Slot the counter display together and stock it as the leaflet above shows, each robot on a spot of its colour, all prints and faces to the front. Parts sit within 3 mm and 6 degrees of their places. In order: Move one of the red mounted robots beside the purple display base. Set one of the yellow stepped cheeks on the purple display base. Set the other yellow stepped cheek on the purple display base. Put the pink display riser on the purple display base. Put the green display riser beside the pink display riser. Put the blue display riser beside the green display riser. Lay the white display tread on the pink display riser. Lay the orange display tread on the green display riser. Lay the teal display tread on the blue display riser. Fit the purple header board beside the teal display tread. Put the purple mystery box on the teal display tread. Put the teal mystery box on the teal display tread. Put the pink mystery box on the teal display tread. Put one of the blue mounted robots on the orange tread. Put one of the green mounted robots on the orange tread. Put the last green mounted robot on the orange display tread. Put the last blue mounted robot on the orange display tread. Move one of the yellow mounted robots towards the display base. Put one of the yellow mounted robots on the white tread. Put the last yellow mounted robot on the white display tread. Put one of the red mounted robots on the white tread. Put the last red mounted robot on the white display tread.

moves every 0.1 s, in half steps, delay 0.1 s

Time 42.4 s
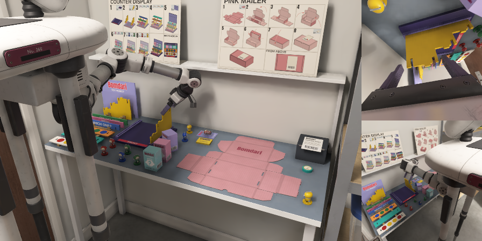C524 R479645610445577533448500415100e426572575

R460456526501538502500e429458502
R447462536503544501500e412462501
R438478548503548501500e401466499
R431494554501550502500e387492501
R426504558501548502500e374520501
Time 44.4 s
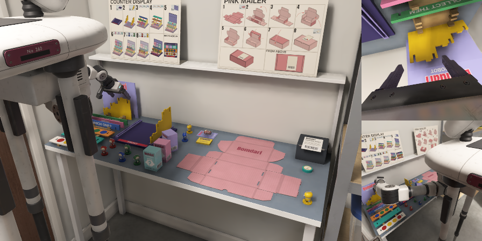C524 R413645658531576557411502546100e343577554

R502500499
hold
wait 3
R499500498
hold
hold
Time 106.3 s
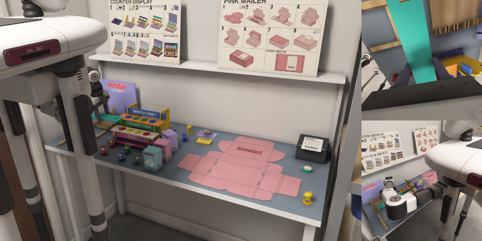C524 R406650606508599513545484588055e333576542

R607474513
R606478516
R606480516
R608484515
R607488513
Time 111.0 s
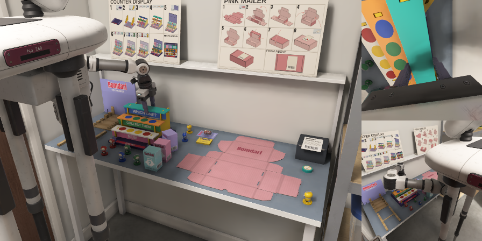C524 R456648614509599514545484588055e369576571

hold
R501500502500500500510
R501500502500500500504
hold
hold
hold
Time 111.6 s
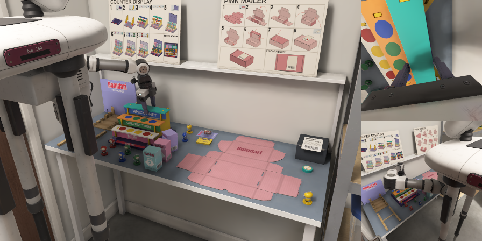C524 R457648614509599514545484588059e369576571

hold
hold
R499488496498500501500
R496472495
R490466503504500505500
R484468516511500513500
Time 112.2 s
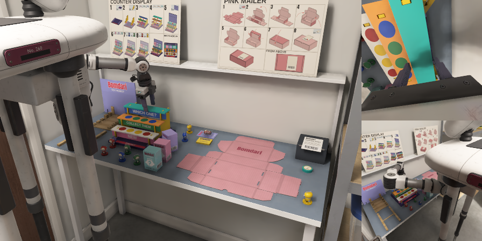C524 R455643614507599514545484588059e369573571

R479474538521500527500
R471480560531500538469
R470486577538502545500e563470513
R473492586539500548500e568500522
R477506592539500550500e582514526
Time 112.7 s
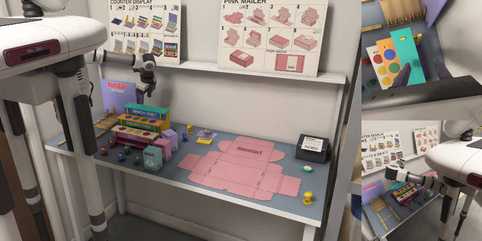C524 R449639630476588540552477582056e382566573

R480518595538498553500e594518524
R478528595532498555500e602532524
R473542591527496556500e604556523
R462552578522494554500
R457552560517494551500
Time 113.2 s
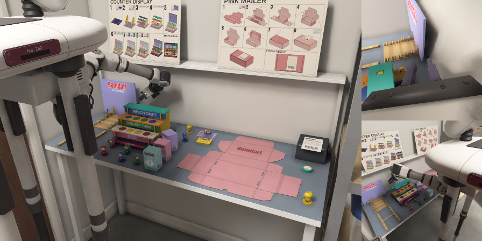C524 R442647654439554558560483578028e407577579

R459542541511494541500
R466530524505494530500
R478516511502496518500
hold
R498502501
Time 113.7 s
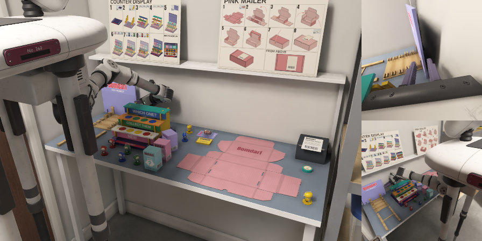C524 R434654660426535557559493580028e416587580

hold
hold
hold
hold
R490506508e488512502
R480512515e475522502
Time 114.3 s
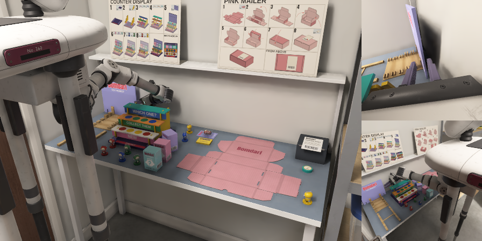C524 R434654661426535558559493580028e415588580

R469516523e475524502
R469514527
R467514528
R468514525
R473512519
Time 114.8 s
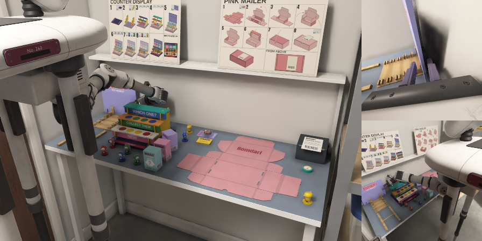C524 R425658668426535557559493580028e411594580

R482510514
R492506507
hold
hold
R498498501500500500472
hold
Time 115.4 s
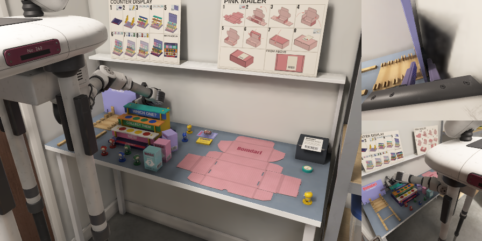C524 R423660669426535558559493580028e411595580

R500500500
hold
hold
hold
hold
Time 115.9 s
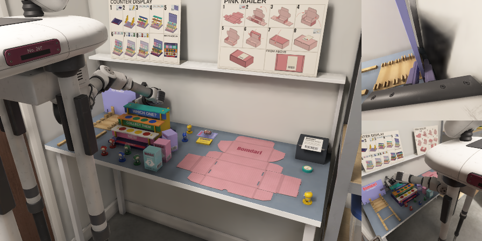C524 R423660670425535556558494581013e412595580

hold
R503500501
R503500503
R504500505
R505498503
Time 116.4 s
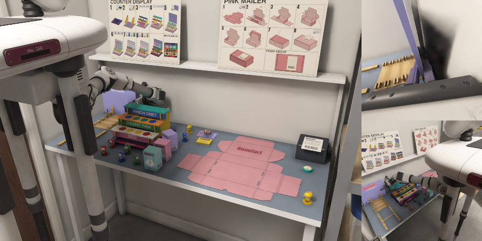C524 R423660670424535555557494582012e412596580

R509496501
R514492498
R530478490
R544464481
R557452475
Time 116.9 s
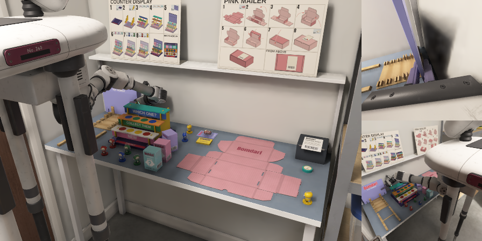C524 R428655666424536554556495582012e414593580

R565446473
R572442468
R570444469
R565448473
R558454477
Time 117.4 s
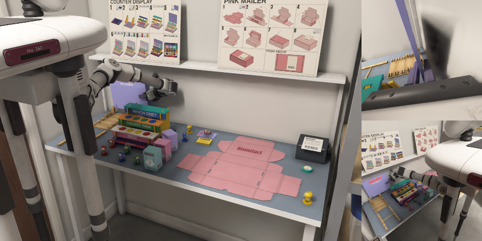C524 R443644659425536555557495582007e420585579

R536468486
R513486494
hold
hold
R498498501503500501500
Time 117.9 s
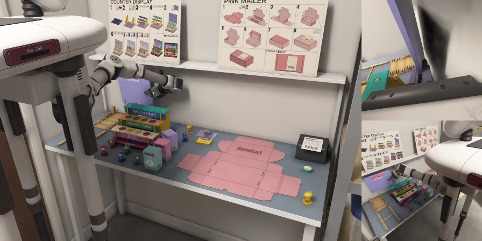C524 R448640657426536558559493580006e421582578

hold
R500498500
hold
R503496497
R510494486504498499500
R520488472510494497500
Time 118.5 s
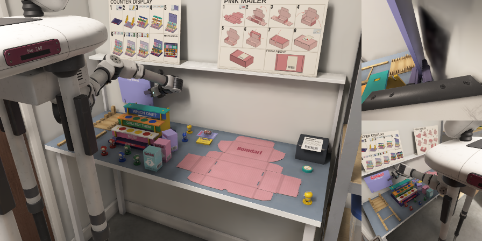C524 R449639655426535557558491581006e422582578

R535478453515490495500
R542470436517488493500
R536462423513490494500
R528456417510494497500
R521452415507496502500e510446486
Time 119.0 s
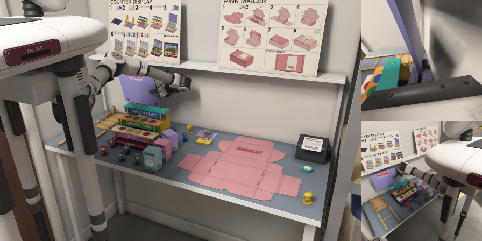C524 R457631639424533555551480583006e424576577

R520454414502498508500e525428475
R530462417497498511500e550428465
R540472424491496511500e567442459
R550482440488494508500e571464460
R553490457485492507500e564484464
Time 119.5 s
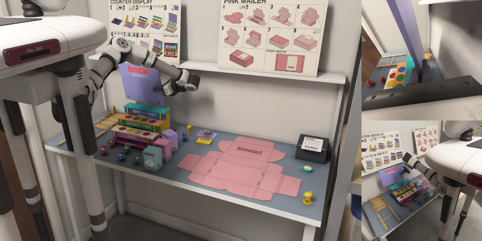C524 R466623618420530551550487586006e437561568

R546496474487494504500e553498474
R533500485492496501500e535504484
R515502495496498501500e517504493
hold
R500500500
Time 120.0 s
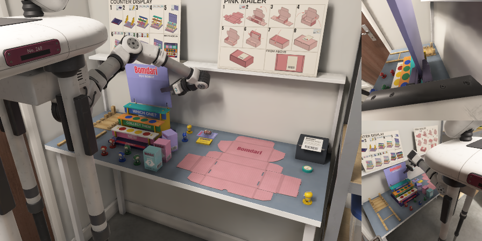C524 R473623615418533546547494588006e445562565

hold
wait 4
R498496501
hold
hold
hold
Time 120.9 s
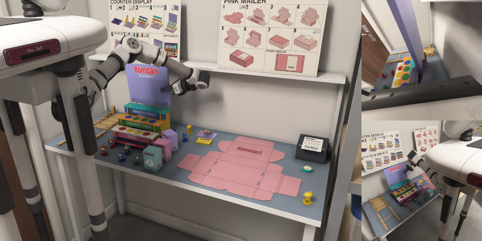C524 R473623615418533546547494588006e445562565

R500502500
R500506500
R500508500
R501510502
R501510502501498502500
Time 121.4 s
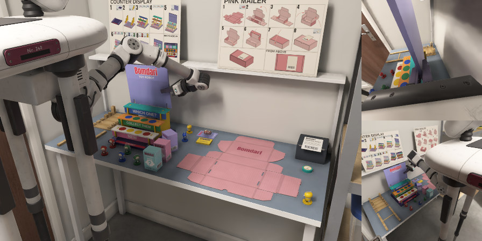C524 R473625615418533546547494588006e445563565

R501510502499500503500
R500510500499500503500
R501510502499500503500
R501508502499500503500
R501508502499500503500
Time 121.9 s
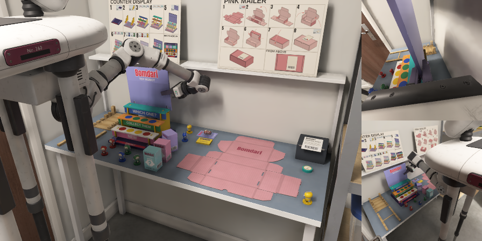C524 R473628615417533545546496588006e446565565

R500510500499500503500
R503510501499500503500
R503510501499500503500
R501510502499500503500
R500510500
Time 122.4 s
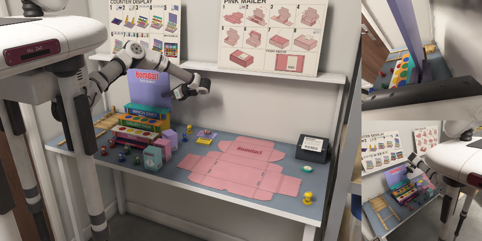C524 R473631616417533544546498589006e447568566

R500508500
R500510500499500503500
R500510500
R500510500
R500510500500500500500
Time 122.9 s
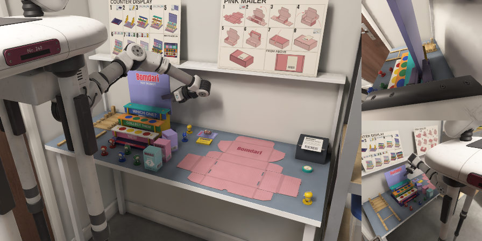C524 R473634616417533544546499589006e448570566

R500510500
R500510500
R500510500500500500500
R500510500
R500510500
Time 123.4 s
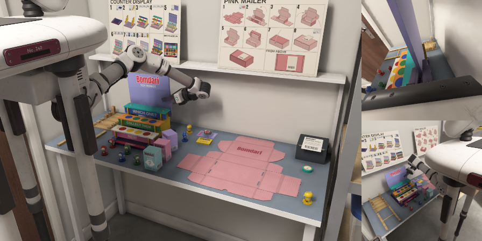C524 R473637616417534544546499589006e448572566

R500510500499500498500
R500510500
hold
hold
R500504500
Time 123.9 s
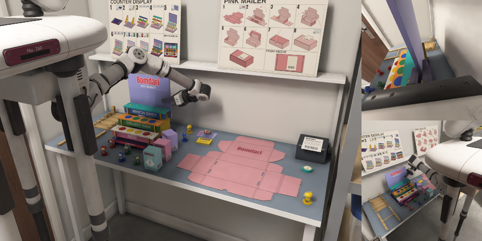C524 R473638616416533544546499589006e449573566

hold
R500500500501500502500
hold
hold
hold
hold
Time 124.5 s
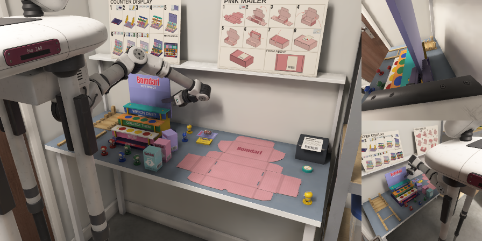C524 R473638616416533544546499589006e449573566

R500498500
R500500500
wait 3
R500500500499500498514
R500502500499500496500
R498504501499500496500
hold
hold
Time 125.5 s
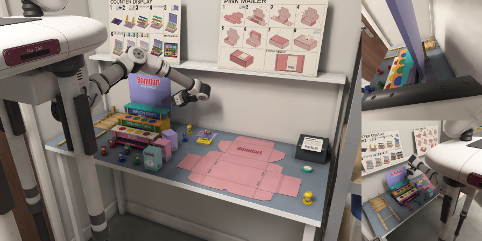C524 R473639616417535544546499589020e448572567

hold
R506498498
R520492489
R532486483
R539484479
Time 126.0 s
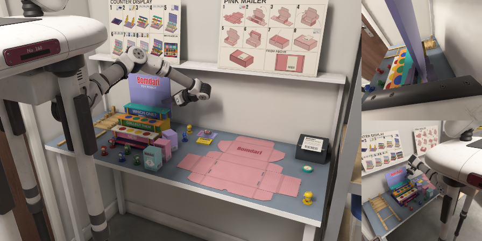C524 R476637614417535544546499589020e450573565

R541484478500502500500
R539484479497504499500e529492480
R533488479493512498500e518480484
R525494479487528498500e493460492
R515500481480544498540e467446502
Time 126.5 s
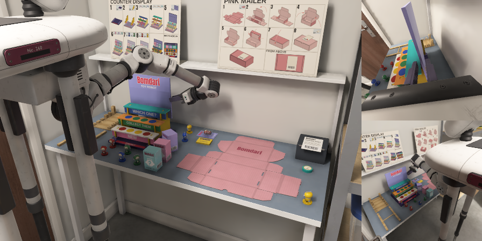C524 R486634609420537548552502585020e454568561

R505504482473558496540e435444519
R497508484469564495540e401460538
R486508488467566496540e377478548
R474508490467566496527e358492548
R464508493467568496500e340508544
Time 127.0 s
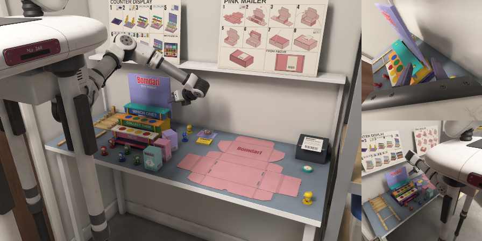C524 R484635604461557572592517536068e428559571

R460508492468568498500e328526535
R456506493468566500500e320544523
R454506494470566499500e325534500
R452504495470568499500e334514474
R453504490468568500500e347504457
